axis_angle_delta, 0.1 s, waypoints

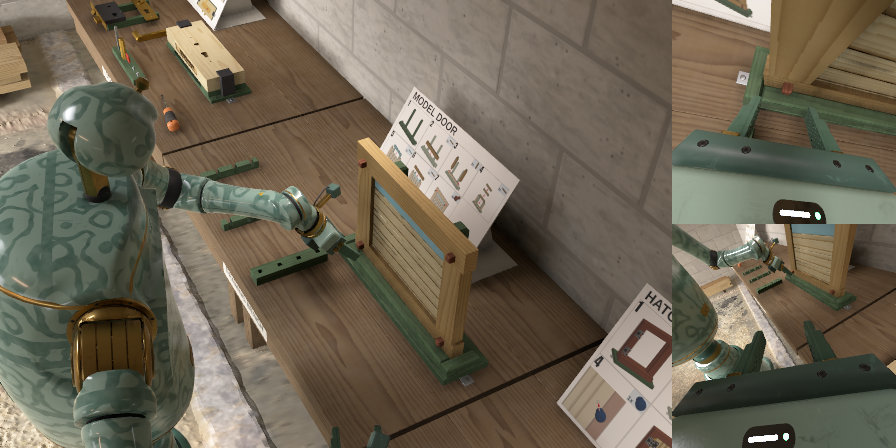R 388 -295 244, 15 93 -34, 99 -16 -1, 54. L 519 325 66, 62 16 -77, 26 -97 0, 62. Base. Camera 187 -1024 1323, 17 74 -65, 98 -22 0

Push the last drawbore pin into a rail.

right position: -0.1 0.1 0.0; rotation: 0.40 -0.89 0.21 0.9
left position: -2.2 -0.6 1.5; rotation: -0.77 -0.37 0.52 0.2; gripper: 6.3
base: 0.0 0.0 0.0
